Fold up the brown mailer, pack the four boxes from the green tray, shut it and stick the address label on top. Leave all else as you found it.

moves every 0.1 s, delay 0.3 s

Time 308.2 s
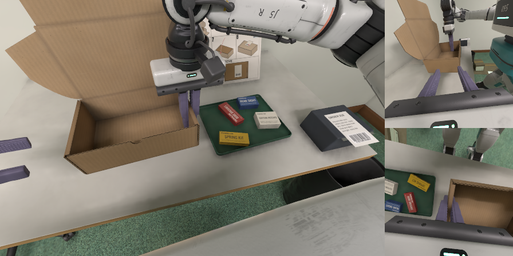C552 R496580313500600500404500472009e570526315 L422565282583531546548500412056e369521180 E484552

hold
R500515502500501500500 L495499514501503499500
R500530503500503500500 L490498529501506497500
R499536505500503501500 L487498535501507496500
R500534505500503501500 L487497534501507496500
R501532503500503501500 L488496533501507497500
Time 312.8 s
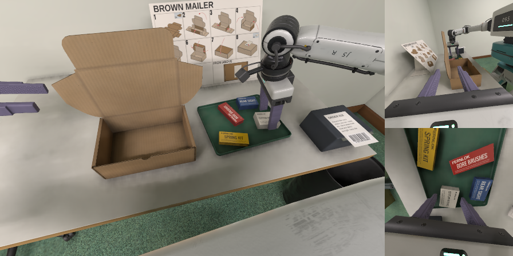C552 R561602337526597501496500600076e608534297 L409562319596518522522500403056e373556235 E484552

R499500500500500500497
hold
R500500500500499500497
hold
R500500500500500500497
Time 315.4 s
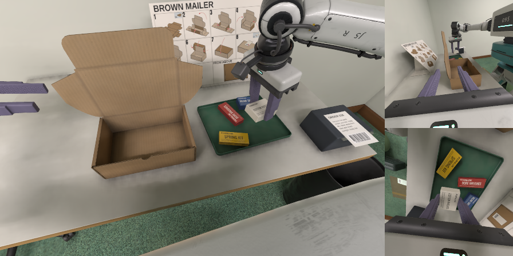C552 R547585330522597514449500586055e604527301 L409562319596518522522500403056e373556235 E484552

R472491490500477500500e486490508
R470492491500478500500e484485508
R467493491499478500500e482486509
R463495492499480500500
R459496493500482500500
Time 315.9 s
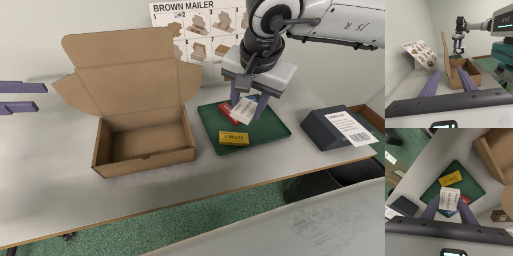C552 R533580325515597521419500558055e599524304 L409562319596518522522500403056e373556235 E484552

R454498494500484501500
R451500496500485501500
R449501497500486501500
R448501496500486501500
R448501496500486500500
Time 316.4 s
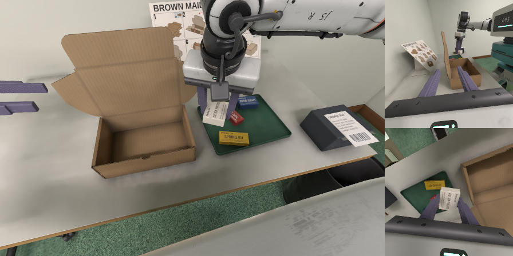C552 R511578321507597525403501526055e583519311 L409562319596518522522500403056e373556235 E484552

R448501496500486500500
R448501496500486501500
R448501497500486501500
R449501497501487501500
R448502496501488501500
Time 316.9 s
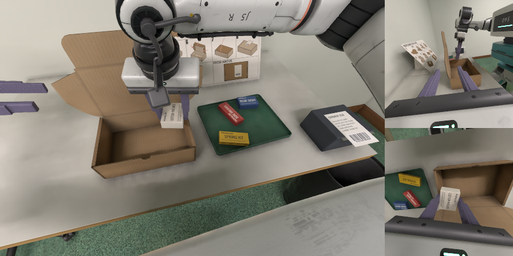C552 R482579319501597525400501499055e558519315 L409562319596518522522500403056e373556235 E484552

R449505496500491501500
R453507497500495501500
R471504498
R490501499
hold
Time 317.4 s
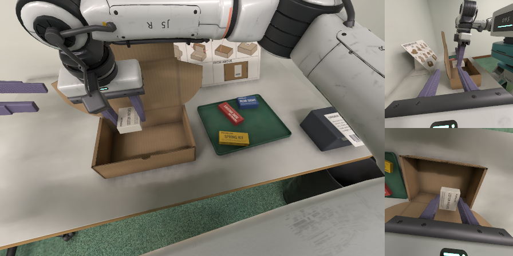C552 R454581317495597524402501479055e534520312 L409562319596518522522500403056e373556235 E484552

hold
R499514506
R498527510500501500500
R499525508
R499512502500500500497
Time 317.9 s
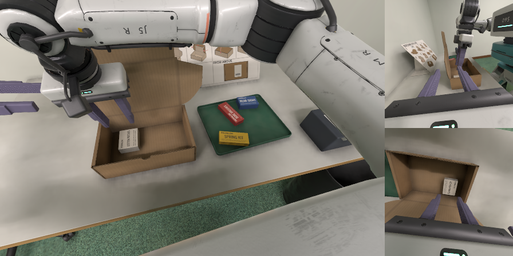C552 R449582317494597525402500478052e527520310 L409562319596518522522500403056e373556235 E484552

hold
hold
R507481498500500500538
R517464496
R532470498
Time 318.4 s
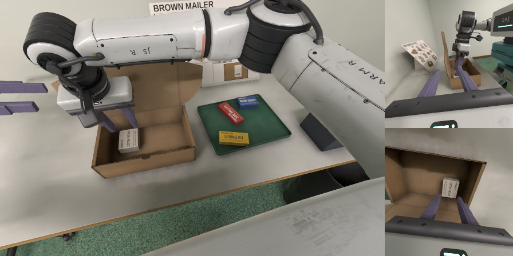C552 R449590319495597525402500479049e527525310 L409562319596518522522500403056e373556235 E484552

R544487502500501500500
R551497505
R553499505
R554499505499501499500
R555500505
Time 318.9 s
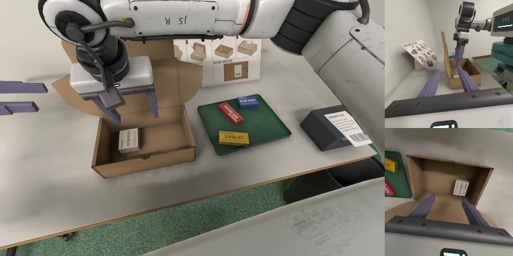C552 R464579319494597525402500479091e539519313 L409562319596517522522500403056e373556235 E484552

R555501505500501499500
R554500505
R554500505499501499500
R554500505499501499500
R553501507
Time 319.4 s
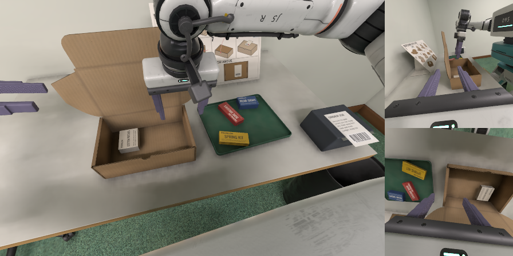C552 R494579322495597526402500480090e568520315 L409562319596517522522500403056e373556235 E484552

R551502509500501499500
R547504514500502499500
R542506520500502499500
R537510528500502500500
R534513534500502500500
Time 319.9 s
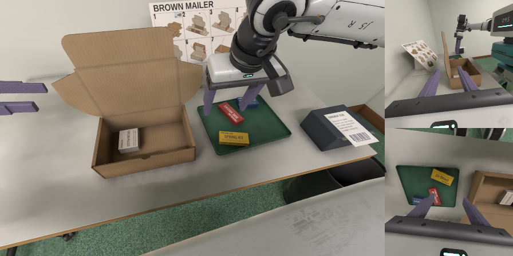C552 R522579326495597525402500482090e597524305 L409562319596517522522500403056e373556235 E484552

R531515539500503499500e513505489
R527516542500503499500e506504495
R526517544501503500500e502504498
R525516541e500505500
R515509525501501500500
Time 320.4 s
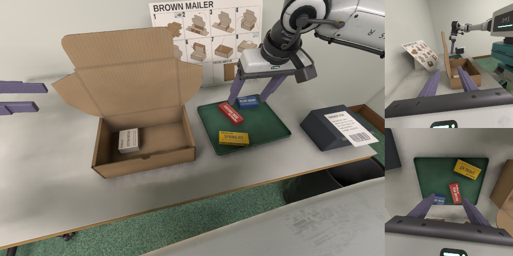C552 R543586346496597525401500486090e611530294 L409562319596518522522500403056e373556235 E484552

R504503508
hold
hold
hold
hold
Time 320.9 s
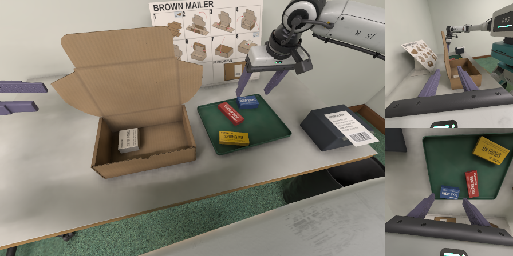C552 R550591357497597525401500488090e612531294 L409562319596518522522500403056e373556235 E484552

hold
R499500500
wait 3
R499515501
R499530503
R499531504
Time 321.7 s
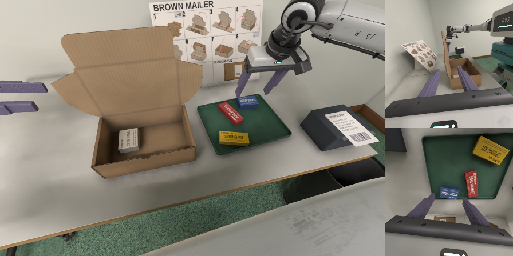C552 R549591357497597526401500488090e611531294 L409562319596518522522500403056e373555235 E484552

R499523504
R499513502
hold
hold
R500499500500500500497
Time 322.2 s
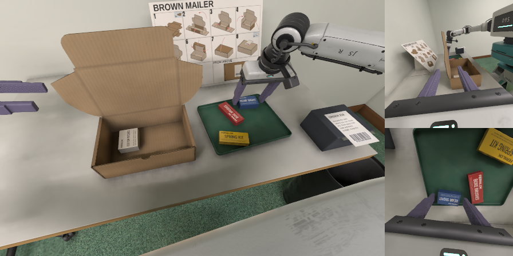C552 R549603358497597525401500488090e610535295 L409562319596518522522500403056e373556235 E484552

hold
hold
hold
R500500500500500500497
hold
R500500500500500500497
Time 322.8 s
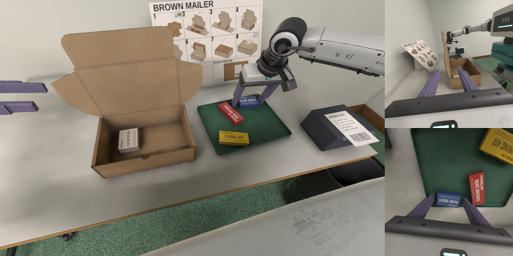C552 R549604358497597525401500488087e610535295 L409562319596518522522500403056e373556235 E484552

hold
R500500500500500500497
hold
R500500500500500500497
hold
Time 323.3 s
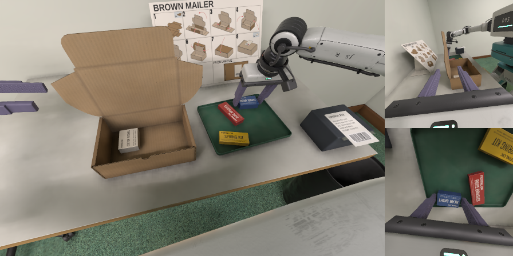C552 R549603358497597525401500488081e610535295 L409562319596518522522500403056e373556235 E484552

R500500500500500500497
hold
R500500500500500500497
hold
R500500500500500500497
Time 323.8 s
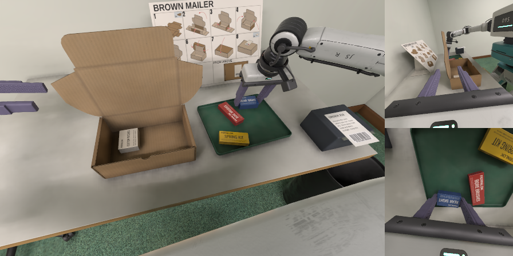C552 R549603358497597525401500488072e610535295 L409562319596518522522500403056e373556235 E484552

hold
R500497500
R500482497
R499467493
R494465483
R488471474500499500500
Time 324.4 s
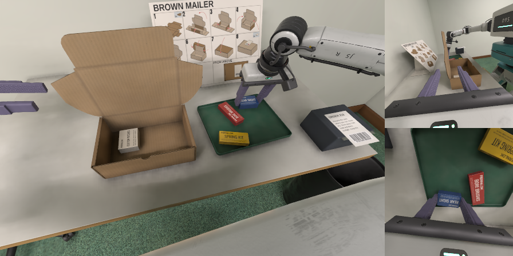C552 R549602358497597525401500488069e610535295 L409562319596518522522500403056e373555235 E484552

R482477466500498500500
R477481460500498500500
R475483459500498500500
R473484460499497500500e491490508
R470487463e485488513
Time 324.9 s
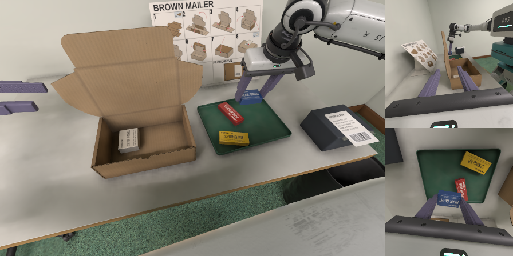C552 R543586345496597526401500486069e612530294 L409562319596518522522500403056e373556235 E484552

R467489466499498500500e477490518
R462492470e470490522
R458495475500499500500e463489524
R455498479500499500500
R453500482499498500500
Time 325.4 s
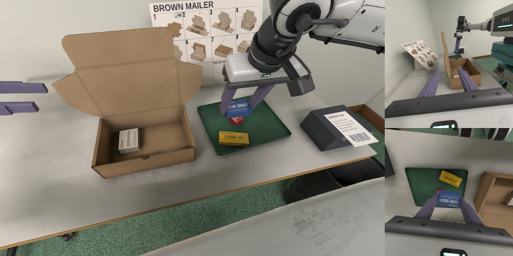C552 R524579323495597526402500483069e601524302 L409562319596518522522500403056e373556235 E484552

R451501483
R450501483500499501500
R450501484
R451501484500499501500
R451501483
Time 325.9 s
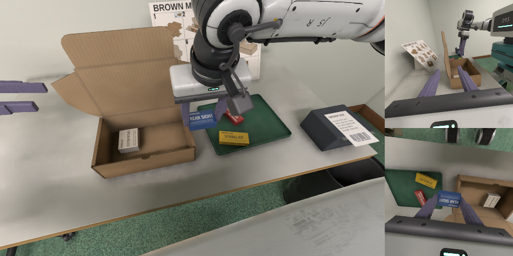C552 R501578314496597525402501481069e580520312 L409562319596518522522500403056e373556235 E484552

R451501483500499501500e450494498
R451501484
R451502485500499501500
R450504488
R454506491500499501500
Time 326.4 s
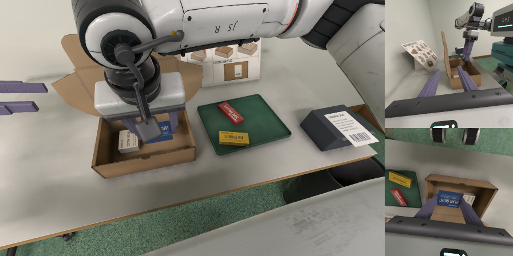C552 R474579305495597525402501480069e550518315 L409562319596518522522500403056e373556235 E484552

R472505495
R491502499
hold
R500499500
R499502500
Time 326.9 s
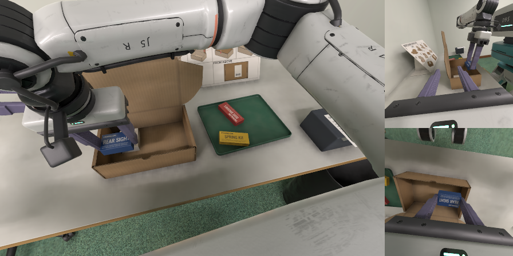C552 R453581300495597525402500479069e527518309 L409562319596518522522500403056e373556235 E484552

R500514502
R500526504
R500531504
R500530501
R500528500
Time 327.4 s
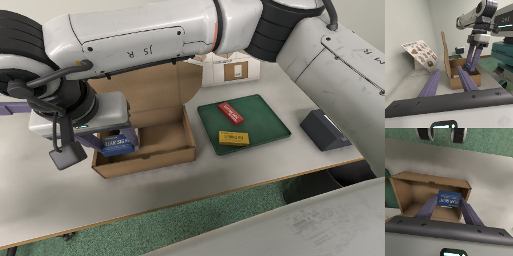C552 R453586300494597525402500478069e527520309 L409562319596518522522500403056e373556235 E484552

R500526500
R500520500
R500514500500500500509
R500508500
R500503500
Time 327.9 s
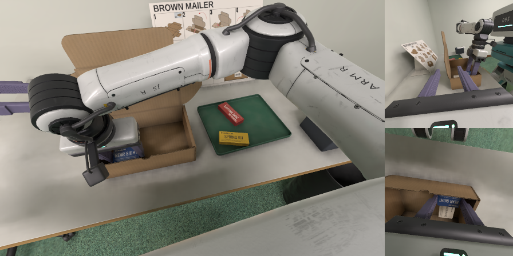C552 R453602301494597525402500478069e526529310 L409562319596518522522500403056e373556235 E484552

hold
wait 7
R501500501
hold
R500500500
hold
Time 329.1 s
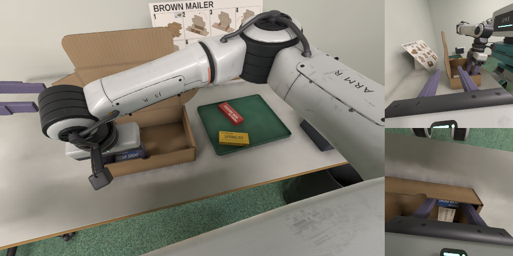C552 R452604301494597525402500478078e526530310 L409562319596518522522500403056e373556235 E484552

R500497499
R501482498
R502465497
R504454497
R509452497500500500497
R520463502500499500500
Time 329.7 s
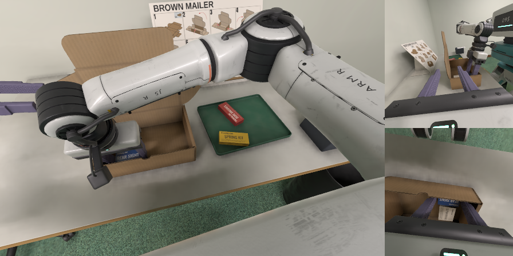C552 R453599300494597525402500479078e527526310 L409562319596518522522500403056e373556235 E484552

R532477508
R542489514500498499500
R548496517500498499497
R550500518500498499500
R550500517499498499497
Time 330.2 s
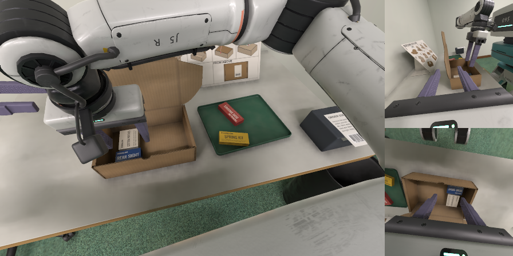C552 R462580301493596525403499477075e536517312 L409562319596517522522500403056e373556235 E484552

R550500517499497499500
R551500518500497499497
R551500518500498499500
R551500517500498499497
R550500517500498500500
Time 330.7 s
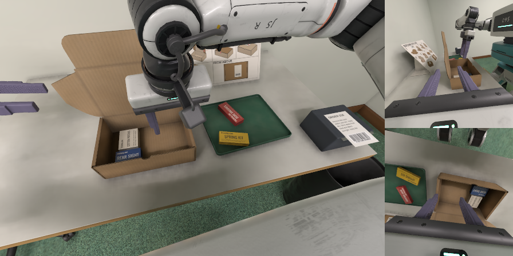C552 R489579311492597525404499472069e566519315 L409562319596517522522500403056e373556235 E484552

R549500518500498500497
R546503521500497499500
R540507524500495499497
R531512529500493499500
R523517534500491499500
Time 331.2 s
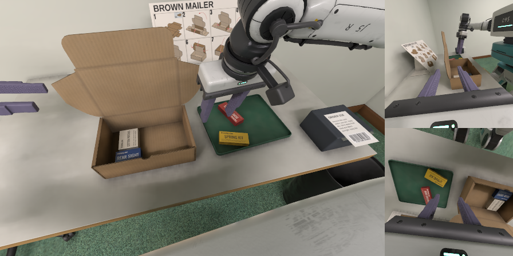C552 R516579320490596525405499468060e597524305 L409562319596517522522500403056e373556235 E484552

R514523539500489499500
R508526539501489500500
R503517525501493500500
R501506509
hold
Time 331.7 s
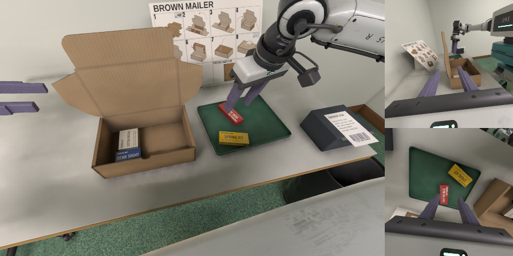C552 R532586337488597522411499454057e610531296 L409562319596518522522500403056e373556235 E484552

hold
hold
hold
R498515501e499502502
R497529503e498505502
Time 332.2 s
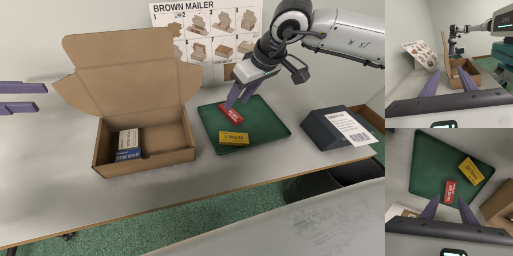C552 R533591344486597522414500449057e609532296 L409562319596518522522500403056e373556235 E484552

R497531504
R497523503
R498513501
hold
hold
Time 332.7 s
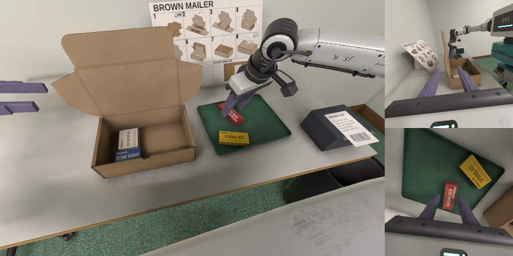C552 R532602345487597522414500449057e609534297 L409562319596518522522500403056e373556235 E484552

R501500500500500500497
hold
hold
hold
hold
R500500500500500500497
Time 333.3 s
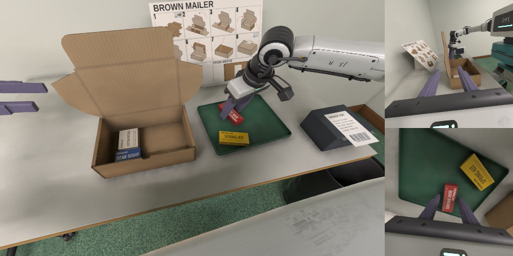C552 R532604345486597522414500449057e608535297 L409562319596518522522500403056e373556235 E484552

hold
R500500500500500500497
hold
R500500500500500500497
hold
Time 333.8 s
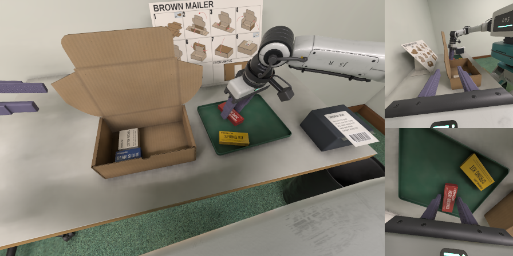C552 R532604345486597522414500449051e608535297 L409562319596518522522500403056e373556235 E484552

R500500500500500500497
hold
R500500500500500500497
hold
R500500500500500500497
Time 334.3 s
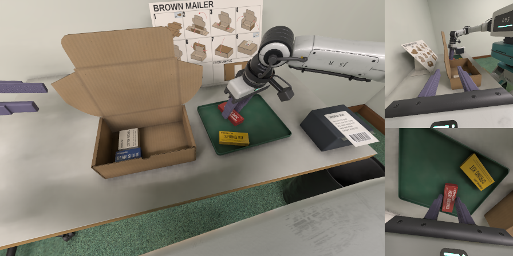C552 R532604345486597522414500449042e608535297 L409562319596518522522500403056e373556235 E484552

hold
R500500500500500500497
hold
hold
R500497500
R501482498
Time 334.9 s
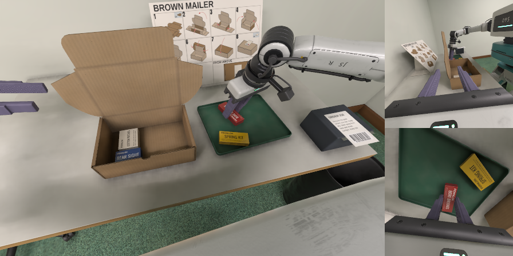C552 R532604345486597522414500449035e608535297 L409562319596518522522500403056e373556235 E484552

R502466493500501500500
R501461484500503500500
R499465475500506500500
R495469468500509500500
R491474465500511500500
R482481468499510499500
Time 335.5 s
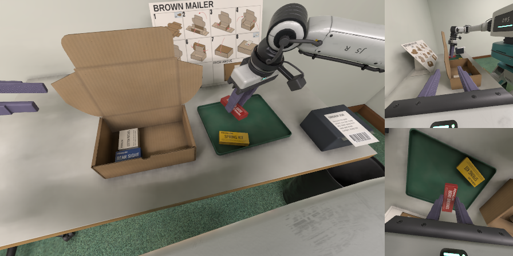C552 R532592341487597522413500451035e610532296 L409562319596518522522500403056e373556235 E484552

R472486476499508500500e473487520
R462492484499506500500e464487525
R456497489499505500500e457488526
R451500493500504500500e450493526
R449500495500503500500e448494522
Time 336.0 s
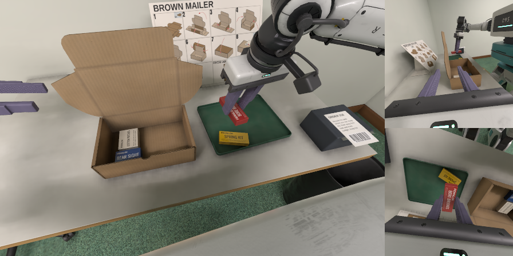C552 R524579325491596525406500466035e604526300 L409562319596518522522500403056e373556235 E484552

R448501495500503501500
R448502496500503501500
R448502496500503501500
R448502496500503501500
R449504496
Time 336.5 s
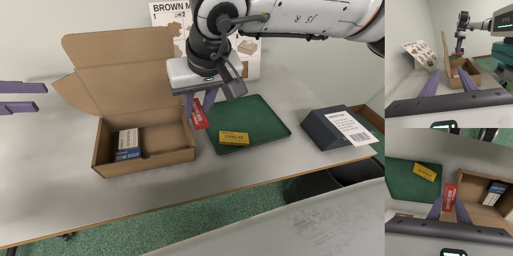C552 R498578321494597525403500474035e576521313 L409562319596518522522500403056e373556235 E484552

R453507496
R471505497
R490502499
R500500501
hold
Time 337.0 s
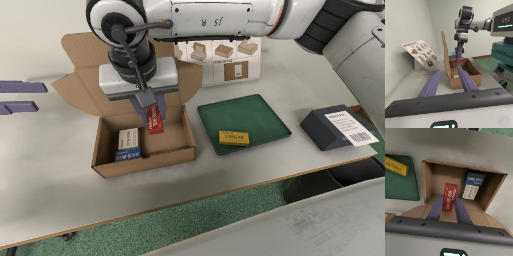C552 R468581318495597525402500478035e545521315 L409562319596518522522500403056e373555235 E484552

hold
hold
R500514502
R499528504
R499532504
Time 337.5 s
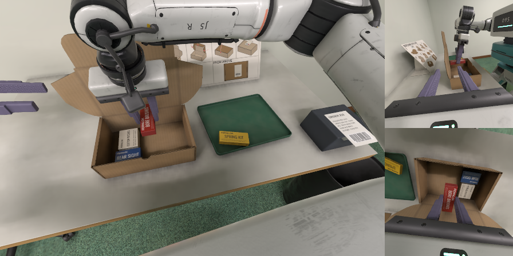C552 R468581318494597525402500478035e546521315 L409562319596518522522500403056e373556235 E484552

R500530501
R500528500
R500526500
R500521500
R500514500500500500509
